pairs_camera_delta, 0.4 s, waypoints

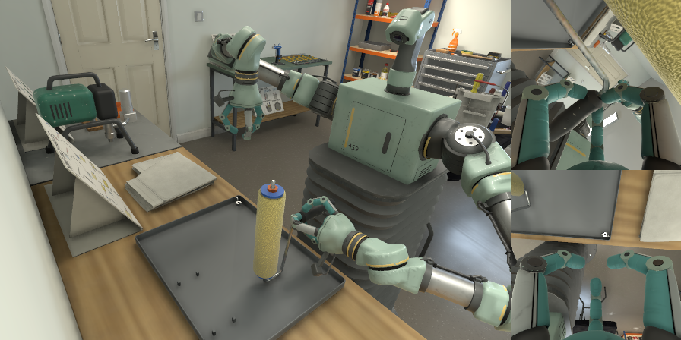R -33 -100 901, -6 87 50, -23 -49 84, 35, tips 0 -26 133, 22 13 132, -22 13 132. L 110 110 788, -63 -31 71, -76 4 -65, 23, tips 0 17 128, 21 -10 131, -16 -6 130. Base. Camera 654, 6 -86 -50

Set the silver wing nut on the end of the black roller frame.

R: position x=-13 y=+106 z=+86 rotation rx=+2.4 ry=-29.3 rz=-17.0 grip=+1 thumb thumb_x=+0 thumb_y=+0 thumb_z=+0 index index_x=+0 index_y=+0 index_z=+0 middle middle_x=+0 middle_y=+0 middle_z=+0 | L: position x=+0 y=+0 z=+0 rotation rx=+0.2 ry=+0.1 rz=-0.1 grip=-14 thumb thumb_x=+1 thumb_y=-2 thumb_z=-1 index index_x=-24 index_y=+6 index_z=-15 middle middle_x=+19 middle_y=+2 middle_z=-13 | base forward=+0 left=+0 turn_left=+0.0
